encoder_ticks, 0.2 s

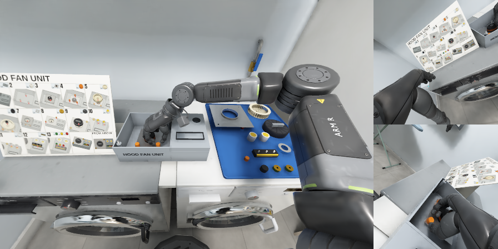R joints 118 36 -112 101 121 -43 -29, 481 -47 57, 0 0 -100, 18 98 0, 20, tips 15 30 124, 24 64 125, 6 65 125, -10 40 66, -22 40 58. L joints 124 100 -74 124 97 -92 20, 331 422 204, 0 0 -100, -100 9 0, 96, tips 15 12 123, 21 -106 124, 4 -106 125, -13 -107 122, -28 -104 102. Torso joints 203. Base. Head -20 35. Camera 142 -29 444, 69 -28 -67, -34 -94 5
3386,2459,770,3195,3428,1560,1723,20,15,30,124,24,64,125,6,65,125,-10,40,66,-22,40,58,3459,3186,1201,3454,3154,1002,2274,96,15,12,123,21,-106,124,4,-106,125,-13,-107,122,-28,-104,102,203,0,0,2048,1820,2446

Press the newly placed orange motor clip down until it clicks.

3381,2456,758,3194,3428,1574,1716,20,15,30,124,24,64,125,6,64,125,-10,40,66,-22,39,59,3458,3187,1200,3454,3154,1003,2274,96,15,12,123,21,-106,124,4,-106,125,-13,-107,122,-28,-104,102,204,0,0,2048,1820,2446
